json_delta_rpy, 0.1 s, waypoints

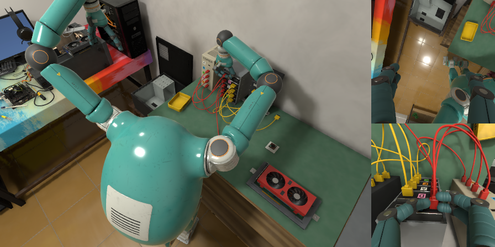R 597 -87 976, 13 -5 -99, 26 97 -2, 9, tips 0 -13 129, 12 13 130, -12 14 131. L 329 389 1221, 0 0 -100, 0 -100 0, 126, tips 0 75 145, 12 -74 147, -12 -74 147. Base. Camera -291 -296 1722, 55 28 -79, 41 -91 -4

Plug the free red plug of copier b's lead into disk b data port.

{"right": {"position": {"x": -0.6, "y": -0.2, "z": -0.9}, "rotation": {"roll": 0.4, "pitch": 0.2, "yaw": 0.1}, "grip": 0.11, "thumb": {"thumb_x": 0.0, "thumb_y": -3.1, "thumb_z": 0.1}, "index": {"index_x": 0.0, "index_y": 2.3, "index_z": 0.1}, "middle": {"middle_x": 0.0, "middle_y": 2.2, "middle_z": 0.1}}, "left": {"position": {"x": 0.0, "y": 0.5, "z": -0.2}}, "base": {"forward": -0.1, "left": -0.1, "turn_left": 0.0}}
